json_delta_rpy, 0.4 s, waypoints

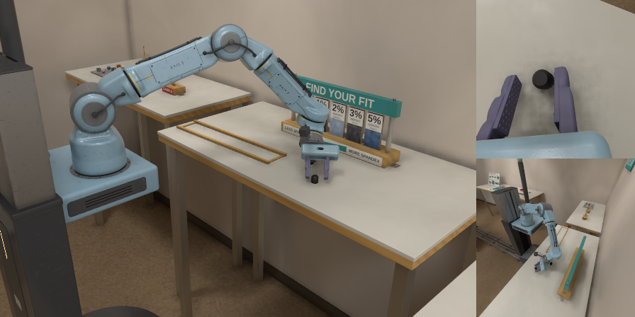R 480 -414 22, -60 -51 -62, -64 77 -1, 38. Base. Camera -458 -1183 616, 60 68 -41, 75 -66 0

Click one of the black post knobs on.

{"arm": {"position": {"x": 0.2, "y": -4.3, "z": -6.3}, "rotation": {"roll": 0.1, "pitch": 0.1, "yaw": 0.1}, "grip": 0.02}, "base": {"forward": -0.2, "left": 0.0, "turn_left": 0.0}}
